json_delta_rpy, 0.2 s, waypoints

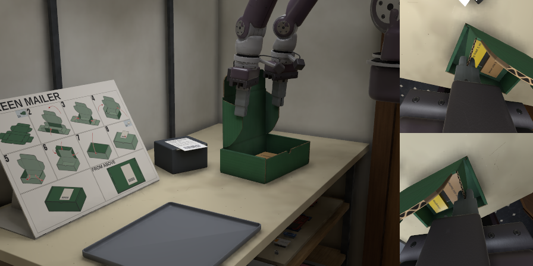R 505 -78 182, 9 -3 -100, -26 -96 1, 2. L 505 111 182, 10 3 -99, 25 -97 0, 2. Base. Camera -278 1191 455, 63 -74 -24, -76 -65 0

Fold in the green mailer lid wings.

{"right": {"position": {"x": -1.5, "y": -6.2, "z": 0.1}, "rotation": {"roll": 0.0, "pitch": 0.1, "yaw": 3.5}, "grip": 0.00}, "left": {"position": {"x": -1.3, "y": 6.0, "z": 0.1}, "rotation": {"roll": 0.0, "pitch": 0.1, "yaw": -3.0}, "grip": 0.00}, "base": {"forward": -0.1, "left": 0.0, "turn_left": 0.0}}
